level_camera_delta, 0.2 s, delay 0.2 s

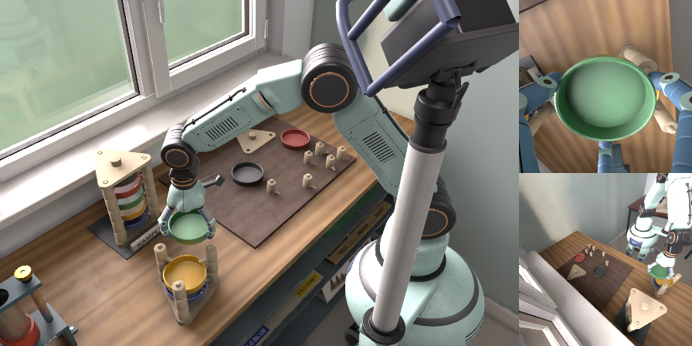R -160 843 752, 0 100 1, 0 1 -100, 101, tips 0 -60 146, 51 29 147, -49 28 147. Base. Camera 1041, 1 66 75, 100 -2 0

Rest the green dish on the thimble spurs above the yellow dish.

R488506431499501500485t500510500i488493500m514493499 B500500500
